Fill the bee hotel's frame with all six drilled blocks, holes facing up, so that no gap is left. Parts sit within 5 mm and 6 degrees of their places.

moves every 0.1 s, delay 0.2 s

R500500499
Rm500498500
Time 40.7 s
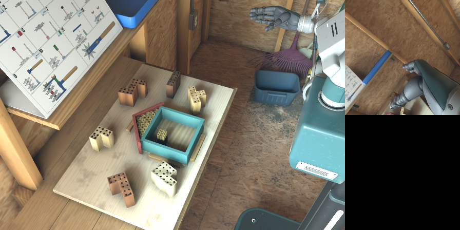C549 R577689527404508472473504596096t515488623i521606624m504606625r487607622l472604602e649758483

Ri498500500m500481499r500489501l500498501
Ri496500500m500456485r500458494l502476507
Ri495500500m502444462r502436467l506446496
Rm502458456r503448447l507438468
Ri498500500m502482468r502476456l504462454
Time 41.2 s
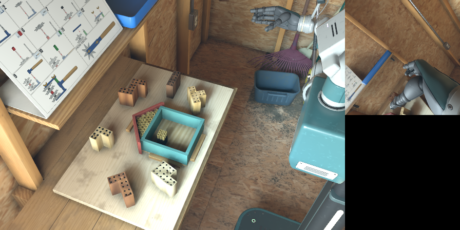C549 R577689527404508472473504596086t515488623i518605624m504573618r487578620l473590608e649758482

Rm501496486l502488462
Rm500499494l500500484
Rm500500496r500501495l501500494
R499499499m500500497r500500498
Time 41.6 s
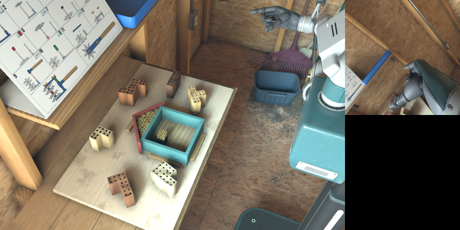C549 R577689527404508472473504596072t515488623i516605624m506544578r490540571l478539563e649758482

R497498499501500500500r500500498
R495496499502500501500r500500498
R493494499503499502500r500500498
R490492499504499502500
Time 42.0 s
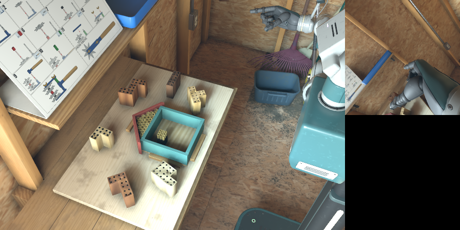C549 R576688527404508472472503596072t515488623i516605624m506544575r490540568l479539559e648758483

R486490499505499503500
R484488498506499504500
R481486497508499504500
R479483496509498504500e493495513
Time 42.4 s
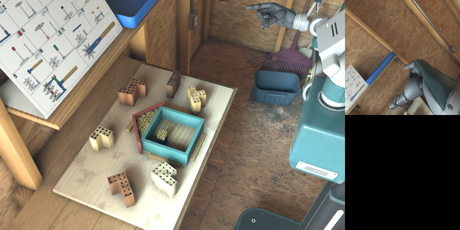C549 R572685527404507471471496596072t515488623i516605624m506544575r490540566l479539559e646757486

R477480494510498505500e492494515
R476479493511498506500e489495516
R474477490512498507500e487495517
R473474487514498508500e486493518
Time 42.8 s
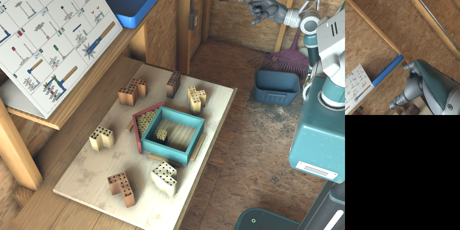C549 R563677526405504469469481593072t515488623i516605624m506544575r490540566l479539559e643755491

R472472483515498508500e486491518
R472472480516498509500e485489519
R473471476517497509500e485488519
R474471472519497510500e485487520
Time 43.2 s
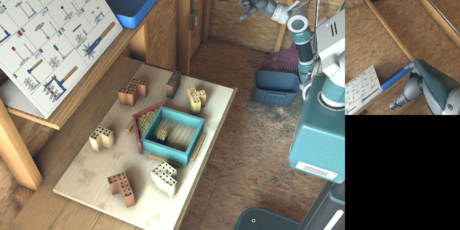C549 R551666521406501467469459586072t515488623i516605624m506544575r490540566l479539559e637752500

R475471467520497511500e486485520
R476474462521497511500e487483520
R479475458522496511500e488481520
R481478454522496512500e489479520
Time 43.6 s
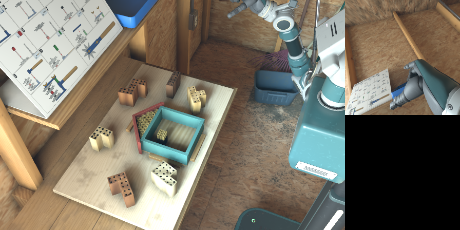C549 R539654509407497462474433569072t515488623i516605624m506544575r490540566l479539559e630746509

R484482451523495513500e491477520
R488487448525495513500e493475519
R491492447526495514500e495473518
R494497447527495515500e496472517
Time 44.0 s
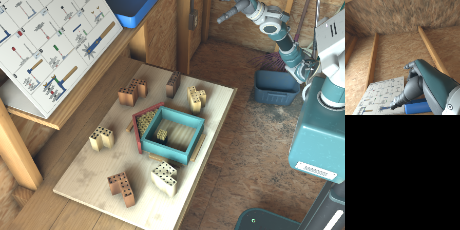C549 R531646490411496455484410541072t515488623i516605624m506544575r490540566l479539559e624737517

R496502449528496516500e496472516
R498505452530499519500
R499507455534502523500
R499508458537506528500
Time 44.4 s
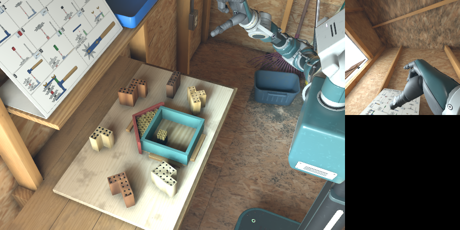C549 R529645468414496449504400501072t515488623i516605624m506544575r490540566l479539559e620726524

R499508461539509533500
R499508462540510537500
R499509463541510539500
R500511465540510541500e482474506
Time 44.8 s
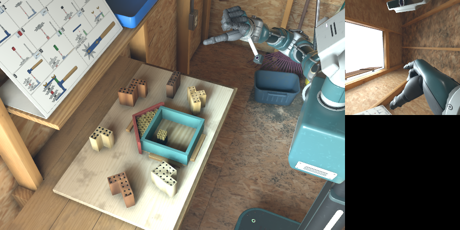C549 R528648451413486453540424449072t515488623i516605624m506544575r490540566l479539559e614717529

R502513466539509543500e484472505
R503515468539507544500e485471504
R503518471539505544500e487470503
R503521475539503543500e491469503
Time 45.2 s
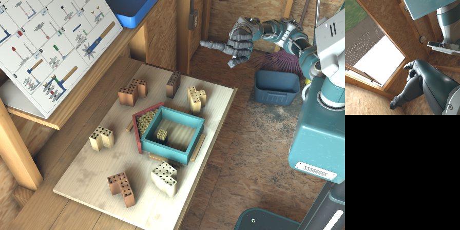C549 R528652436422462450555497417072t515488623i516605624m506544575r490540566l479539559e606706531

R502523479538501542500e492468501
R501525484538499541500e495469501
R500527489538497539500e497470501
R498527494538495537500e500469501
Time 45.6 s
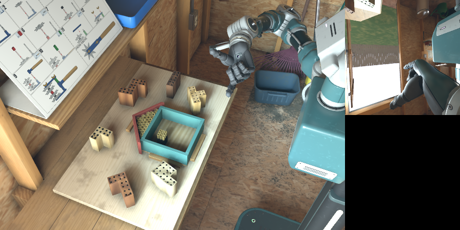C549 R530661426448454428530569435072t515488623i516605624m506544575r490540566l479539559e601694533

R496527499537494536500e501470499
R494526505536493534500e503472498
R493525510536493531500e505474498
R493523514536493528500e506474497
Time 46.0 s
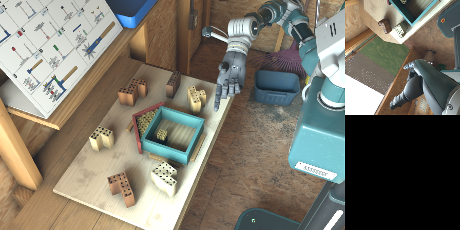C549 R530674424474479406484597483072t515488623i516605624m506544575r490540566l479539559e600681533

R492521517535492525500e507475497
R492518520534492523500e509476497
R493515522532492521500e510479496
R494511523531493518500e511482497
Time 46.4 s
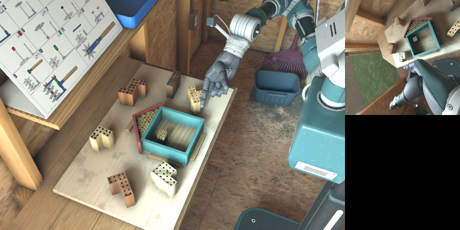C549 R527686431486521403447581526072t515488623i516605624m506544575r490540566l479539559e602670531

R495509524529493516500e512484497
R495506524527494514500e512485497
R496504523525494512500e512487497
R498502521523495510500e511489497
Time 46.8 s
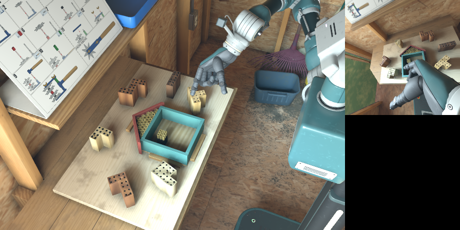C549 R524692442485557419425547547072t515488623i516605624m506544575r490540566l479539559e606662530

R499501519521495509500e511491498
R499500517519496507500e509492498
R499500515516497506500e509494498
R499499513514497505500e508496499
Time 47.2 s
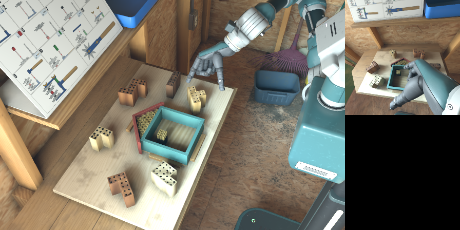C549 R523694453481578440416519551072t515488623i516605624m506544575r490540566l479539559e610657529

R500498511511498504500e507497499
R501498508509499503500e506498499
R501499505506499502500e505499499
R500499502504499501500
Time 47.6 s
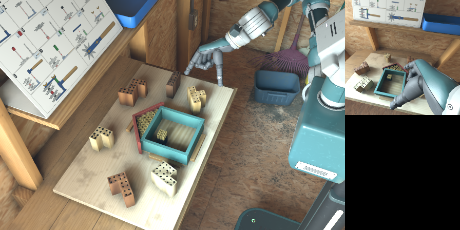C549 R522694460477586455414504551072t515488623i516605624m506544575r490540566l479539559e613654528

hold
hold
R501500498
hold
hold
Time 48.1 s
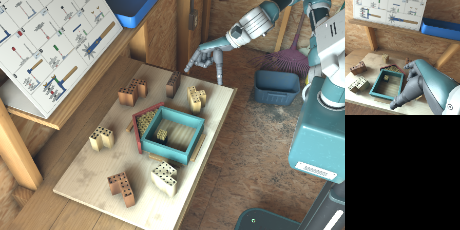C549 R522694461477588459413500550072t515488623i516605624m506544575r490540566l479539559e614653527

hold
hold
R501499497
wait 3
B501498500
B503492500
B507482500
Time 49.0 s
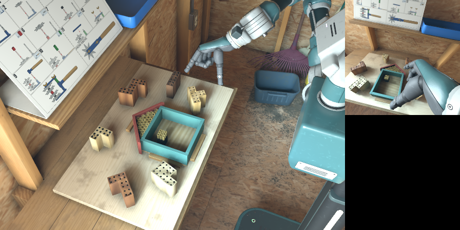C549 R522693461477588459413500550072t515488623i516605624m506544575r490540566l479539559e614653527

B510471500
B514462500
B516456499
B517453499
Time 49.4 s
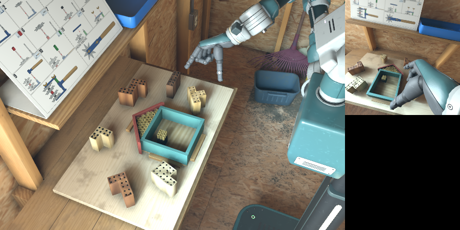C549 R523693467477588459413500550072t515488623i516605624m506544575r490540566l479539559e615653534

R500500497 B516454500
B515459500
B512466500
B509474500
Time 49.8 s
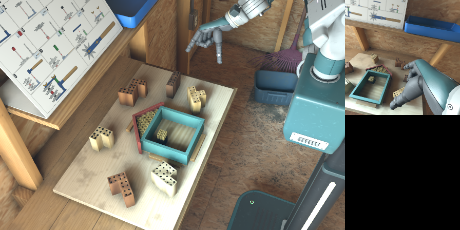C549 R524694489477588459413500550072t515488623i516605624m506544575r490540566l479539559e616653555

B505484500
hold
hold
hold
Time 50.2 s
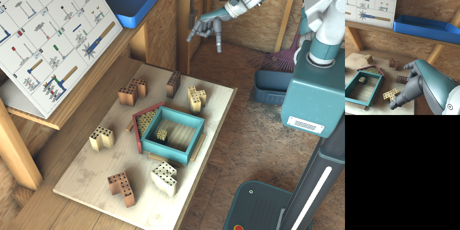C549 R525694501477588459413500550072t515488623i516605624m506544575r490540566l479539559e616653567

hold
hold
hold
hold
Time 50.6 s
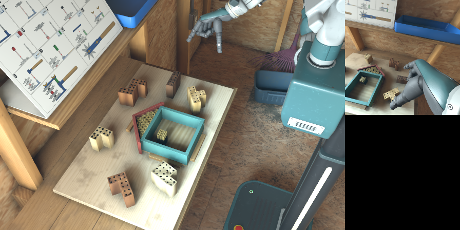C549 R525693500477588459413500550072t515488623i516605624m506544575r490540566l479539559e617653567

hold
R497503500t500501500i500499500
R493507504500499500500t500506502i500494502
R487513510500497500500t500511501i500489501
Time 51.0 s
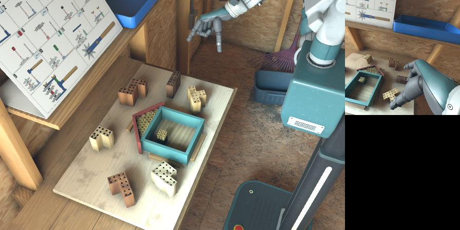C549 R525694500477588459413500550072t515488623i516605624m506544575r490540566l479539559e617653567

R481519516500496500500t500515501i500485501
R475526520500495500500i500488500
R471529522500494501500t500510500i500490500
R472531521501494501500t500512500i500488500e491513504
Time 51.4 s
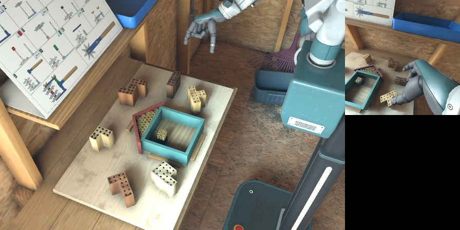C549 R520699505479588458412501547055t515499625i516593626m506544575r490540566l479539559e615657568

R476532519501495501500t500504500i500497500
R481533514500496500500t500513499i500488499m500500498r500501498l500501499
R485534511500497500500t500501500i500497500m500500499r500501500l500500501
R490533508t500503500l500500501
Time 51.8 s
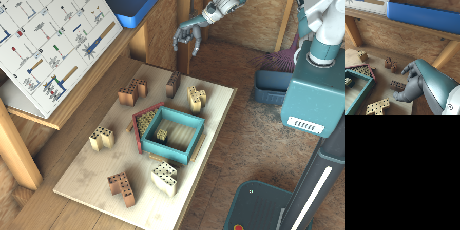C549 R508712514482588457408500539036t515511625i516581626m506544575r490540566l479539559e611663570

R494531505t500504500i500495500
R497524501t500501500i500501500m500500501
R499517499e496504500
R500510499t500499500
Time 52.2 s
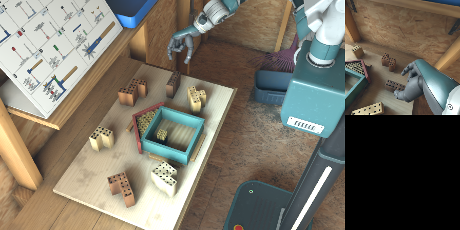C549 R503726518483588456407500536029t515516625i516576626m506544574r490541566l479539560e606668571

R500505499
R500502499500499500500
hold
hold
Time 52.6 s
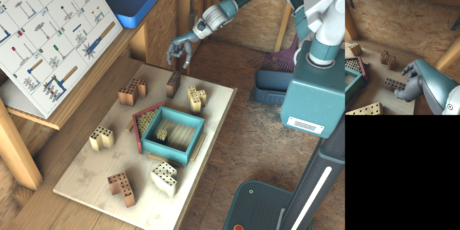C549 R503731519483588456407500536029t515516624i516578625m506544574r490541566l479539560e605670571

R501499498
hold
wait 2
R499503496
R497507494501500500500
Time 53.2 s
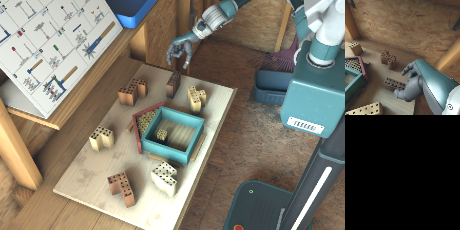C549 R503731519483588456407500536029t515517624i516578625m506544574r490541566l479539560e605670571

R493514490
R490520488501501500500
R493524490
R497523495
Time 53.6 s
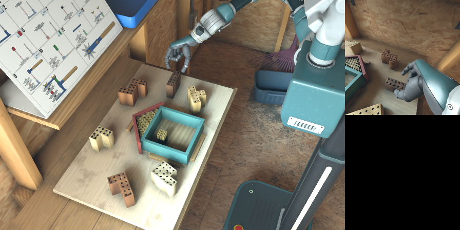C549 R501736516484589456407500536029t515517624i516578625m506544574r490541566l479539560e602671571

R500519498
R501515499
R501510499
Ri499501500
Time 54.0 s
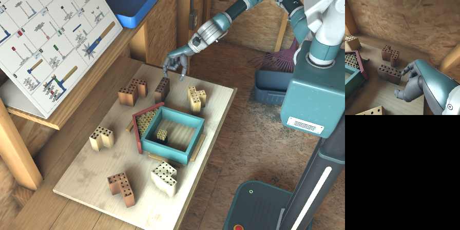C549 R499744515483589457407499536029t515517624i516577625m506544574r490541566l479539560e597676570

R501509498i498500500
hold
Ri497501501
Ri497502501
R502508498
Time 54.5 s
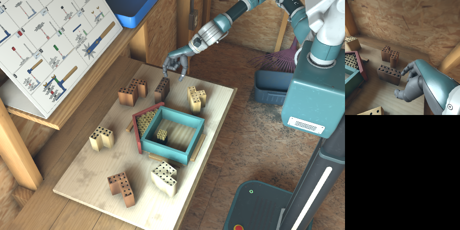C549 R499744515481588457407497536028t515517624i516576625m506544574r490541566l479539560e597677571

R502505498i497503501
R502499498
R502486498e501486498
R499472496e501480497
R491466489i501499499e492479494
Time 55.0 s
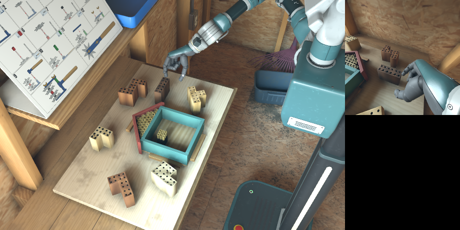C549 R499744515482588457407499536030t515517624i513578626m506544574r490541566l479539560e597677571

R482471482500500500500i502499499e480482490
R475485478
R476500479499501500500
R485511486
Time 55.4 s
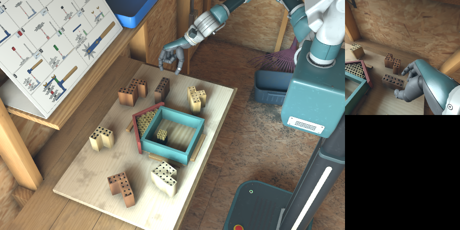C549 R494732510483589457407499536029t515517624i515578625m506544574r490541566l479539560e593669568

R494513494
R499508498
R500503498
hold
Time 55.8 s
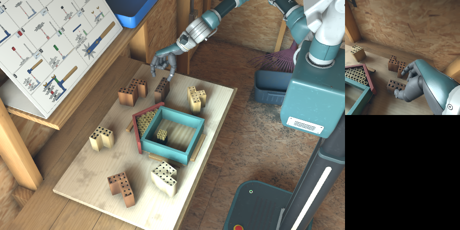C549 R488736505483588456407500537029t515517624i515578625m506544574r490541566l479539560e584670565

hold
R501500499
hold
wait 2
R501504499
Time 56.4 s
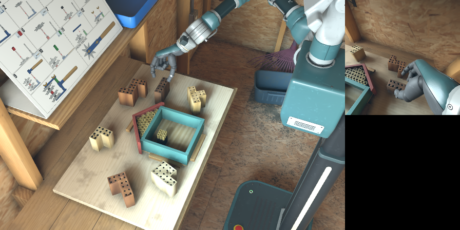C549 R488736505482588456407500537029t515516624i515578625m506544574r490541566l479539560e584671565

R501509499501500500500
R501516499
R501520499501499500500
R501520499
R501516498
